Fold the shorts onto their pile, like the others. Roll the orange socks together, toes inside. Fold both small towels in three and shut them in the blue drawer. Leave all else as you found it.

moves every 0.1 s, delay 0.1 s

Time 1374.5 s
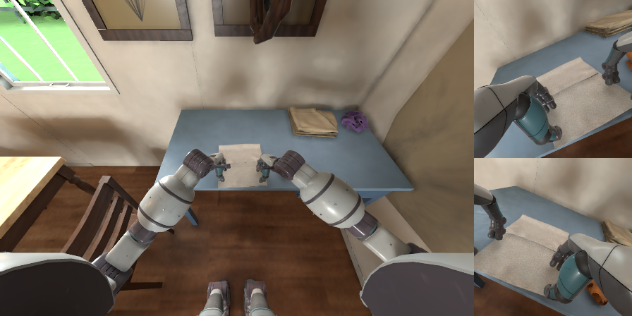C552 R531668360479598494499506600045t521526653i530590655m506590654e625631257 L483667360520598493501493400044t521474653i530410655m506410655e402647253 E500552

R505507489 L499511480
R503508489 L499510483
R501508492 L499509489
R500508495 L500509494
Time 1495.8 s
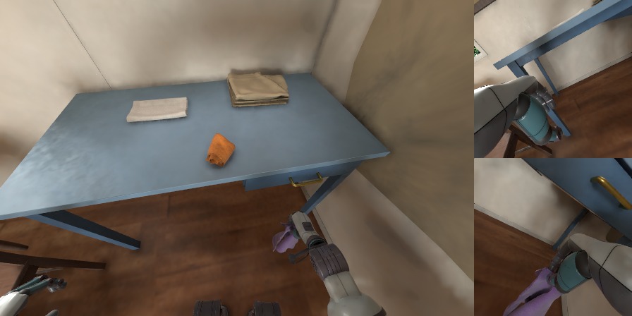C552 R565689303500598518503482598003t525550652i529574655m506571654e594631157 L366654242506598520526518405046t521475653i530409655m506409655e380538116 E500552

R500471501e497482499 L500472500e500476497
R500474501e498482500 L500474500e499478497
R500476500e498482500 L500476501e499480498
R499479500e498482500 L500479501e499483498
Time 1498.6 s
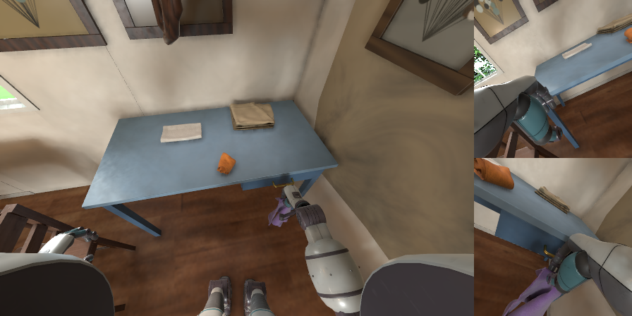C552 R565698339500598517503483598003t525550652i529574655m506571654e587648191 L366662277505598520526518405046t521475653i530409655m506409655e382574135 E500552

L500499501500500500500
hold
hold
hold
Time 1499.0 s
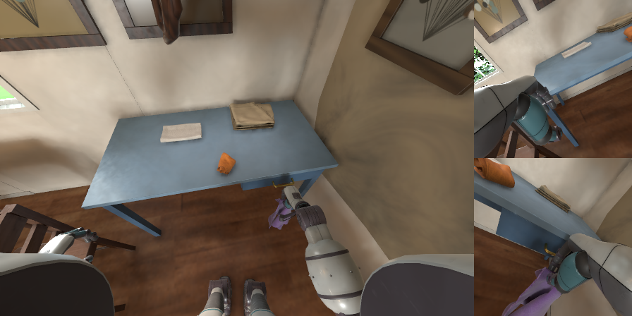C552 R565698338500599517503483598003t525550652i529574655m506571654e587648190 L366662276505598520526518405046t521475653i530409655m506409655e381574134 E500552

hold
hold
hold
hold
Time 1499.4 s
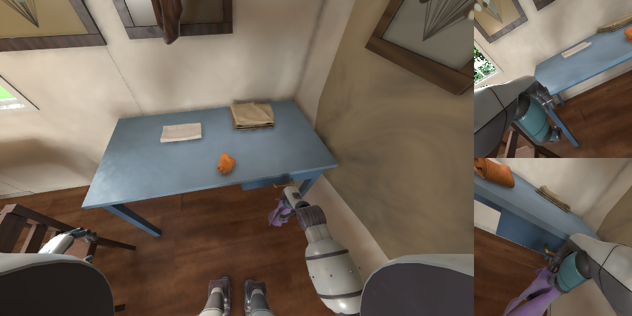C552 R565698338500599517503483598003t525550652i529574655m506571654e587648190 L366662276505598520526518405046t521475653i530409655m506409655e381574134 E500552

hold
hold
L500499500
hold
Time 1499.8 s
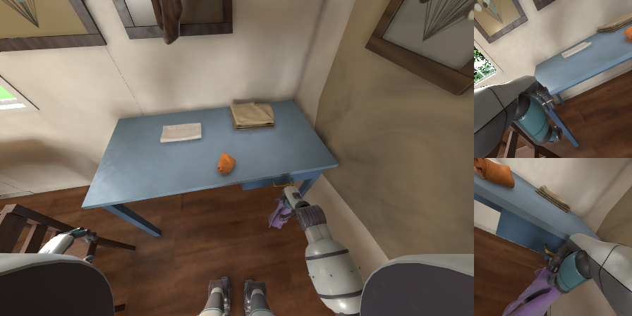C552 R565697338500599517503483598003t525550652i529574655m506571654e587648190 L366662276505598520526518405046t521475653i530409655m506409655e381574134 E500552

hold
hold
hold
hold
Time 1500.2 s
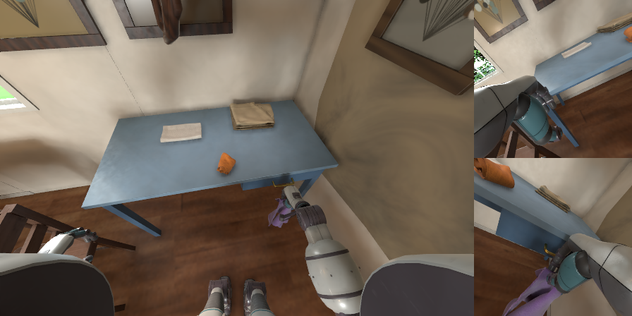C552 R565697338500598517503483598003t525550652i529574655m506571654e587648190 L366662276505598520526518405046t521475653i530409655m506409655e381574134 E500552

hold
hold
hold
hold
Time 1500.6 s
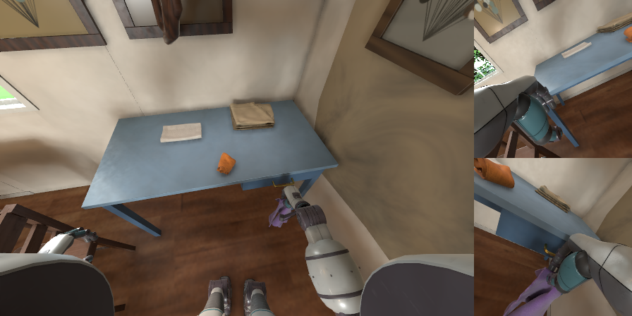C552 R565697338500598517503483598003t525550652i529574655m506571654e587648190 L366662276505598520526518405046t521475653i530409655m506409655e381574134 E500552

hold
hold
hold
hold
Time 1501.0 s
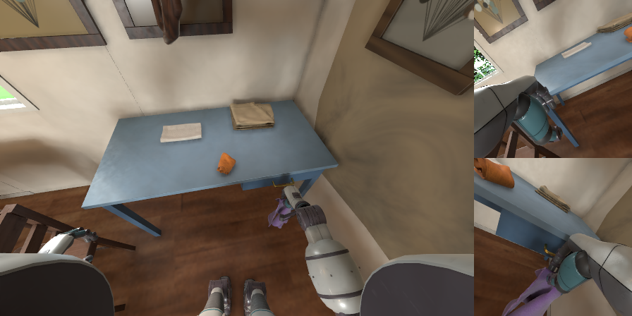C552 R565697338500598517503483598003t525550652i529574655m506571654e587648190 L366662276505598520526518405046t521475653i530409655m506409655e381574134 E500552

hold
hold
hold
hold
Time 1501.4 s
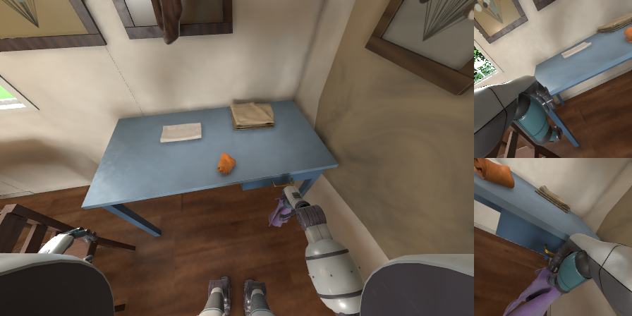C552 R565697338500598517503483598003t525550652i529574655m506571654e587648190 L366662276505598520526518405046t521475653i530409655m506409655e381574134 E500552

hold
hold
hold
hold
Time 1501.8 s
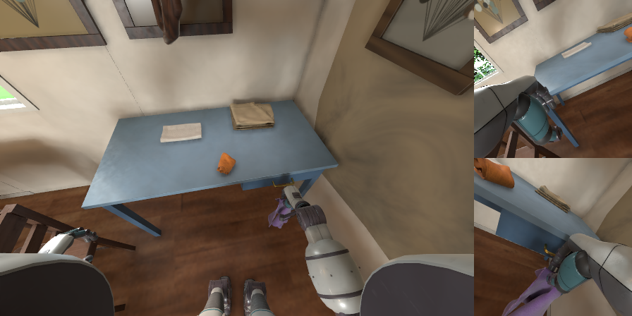C552 R565697338500598517503483598003t525550652i529574655m506571654e587648190 L366662276505598520526518405046t521475653i530409655m506409655e381574134 E500552

hold
hold
hold
hold
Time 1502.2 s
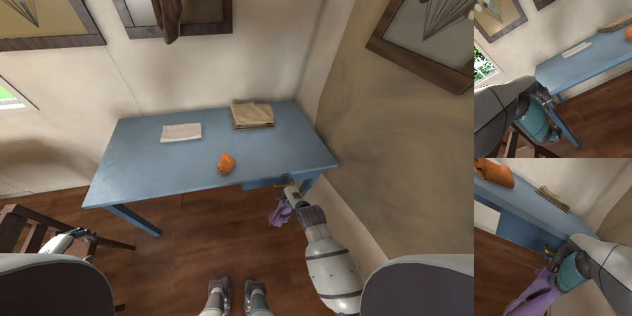C552 R565697338500598517503483598003t525550652i529574655m506571654e587648190 L366662276505598520526518405046t521475653i530409655m506409655e381574134 E500552

R497485500500499500500 L501498511500501499500e499511506
R494470500500498500500 L502497521501503499500e498523512
R492460502500498500500 L503496530501504499500e498534516
R491460504500498501500 L504495532502504498500e501539518
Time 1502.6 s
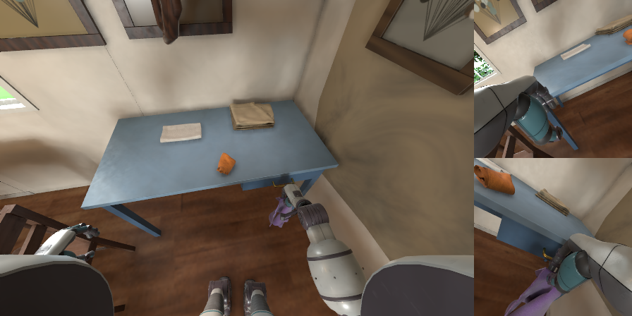C552 R564690338500598518501482598003t525550652i529574655m506571654e588647190 L366661281507598521523519405046t521475653i530409655m506409655e381577136 E500552

R490461504 L505494535502505498500e503544522
R490461504500499501500 L506494537502505498500e501543526
R489459507500499501500 L507493539502506498500e491533530
R489459508 L508493540502506498500e480520532
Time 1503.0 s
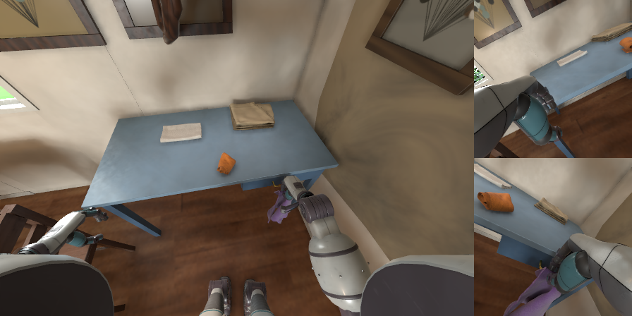C552 R560674339498598518500482598003t525550652i529574655m506571654e590648194 L369659296511597523518520404046t521475653i530409655m506409655e381594145 E500552

R488459508 L509492542502506498500
R487457508500500501500 L510491543503506498500
R485458509500499502500 L511491542503506498500
R484457511 L513490543503507497500
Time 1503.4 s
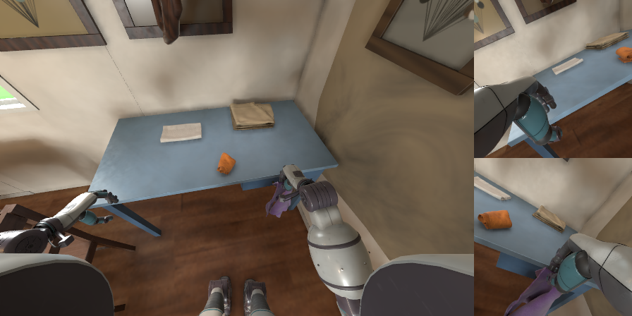C552 R555657342497598518500482598003t525550652i529574655m506571654e589651204 L373656312515596524510523403046t521475653i530409655m506409655e372601159 E500552

R483456514 L514489543503507497500
R481455517499500501500 L514490543503507497500
R479455519 L516490542503507498500
R478454521 L518489542504508497500
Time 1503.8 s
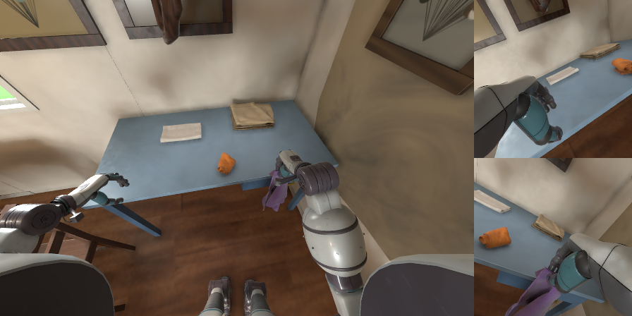C552 R547639348496598518500482598003t525550652i529574655m506571654e586654221 L379652330521594526501526403046t521475653i530409655m506409655e361603175 E500552

R478454522500500501500 L520488541504508497500
R478454523500499502500e485496567 L520487539503507497500
R479455523e501487570 L522487538503507497500
R480455523e503483570 L523487537504507497500
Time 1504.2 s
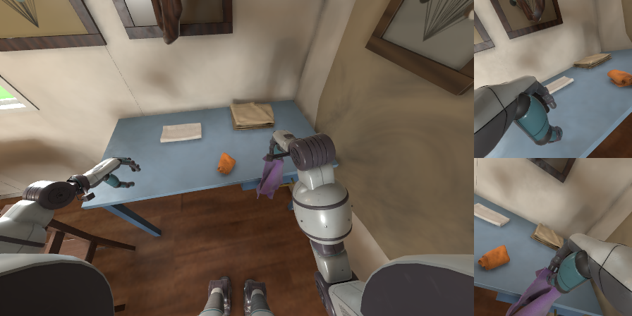C552 R539621357494598518500482598003t525550652i529574655m506571654e579654247 L387647346527592527492530405046t521475653i530409655m506409655e353602192 E500552

R480454523500500501500e497480567 L525486535504508497500
R480455523500500502500e500475566 L525487533503508497500
R480454524500500502500e499472564 L525486531503507497500
R481455525500499502500e502467563 L526487530503507497500
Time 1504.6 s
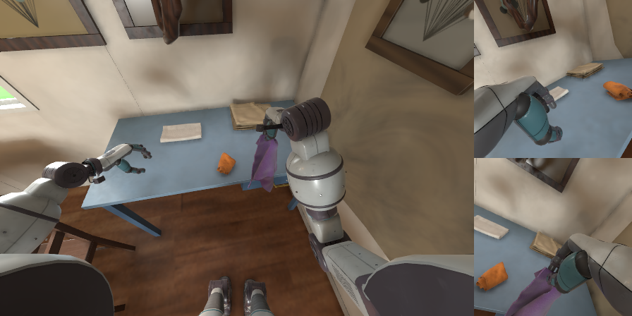C552 R530603366493598518500482598003t525550652i529574655m506571654e579646274 L397641360533590527483534408046t521475653i530409655m506409655e348602209 E500552

R481455526e500465559 L528486528504507497500
R482457527e497464554 L528487527504507497500
R481460528500500502500e500462549 L529486524503507497500
R481463529e497464543 L527486522503507497500
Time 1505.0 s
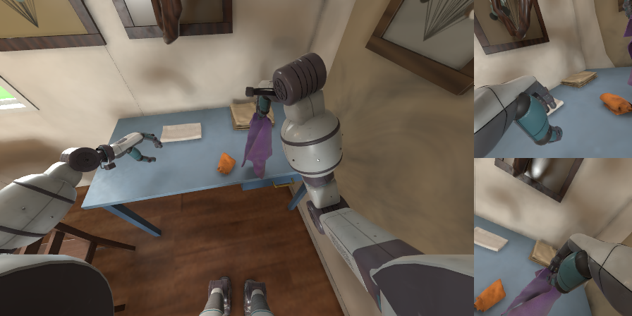C552 R522586376492598517500483598003t525550652i529574655m506571654e579633298 L408636371539588528475539411046t521475653i530409655m506409655e347604223 E500552

R482467532500499502500e501463539 L527488520503506497500
R480470533501499502500e500464535 L527488519503506497500
R481472535501500502500e499466532 L526488517502506498500
R480474537501500502500e501463530 L525488516502505498500
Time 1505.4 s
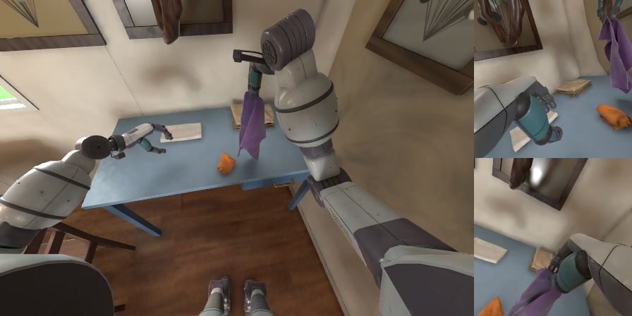C552 R514573389490598517500483599003t525550652i529574655m506571654e578617315 L419631379544586527469543415046t521475653i530409655m506409655e351608235 E500552

R480476540501499502500e497465527 L524489513502505498500
R480478541501499502500e499464525 L522490511502504498500
R479481542e498465523 L520491510502504498500
R481483541501500502500e494469519 L518492509502503498500
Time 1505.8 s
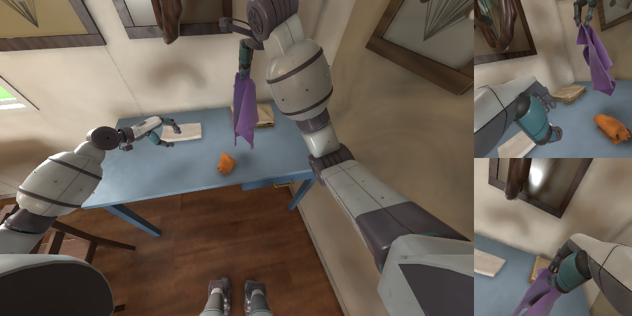C552 R506563405488598516499484599003t525550652i529574655m506571654e577602327 L428626384548584526465545418046t521475653i530409655m506409655e354612244 E500552

R488489528 L511495505
L504498501501501500500
hold
hold
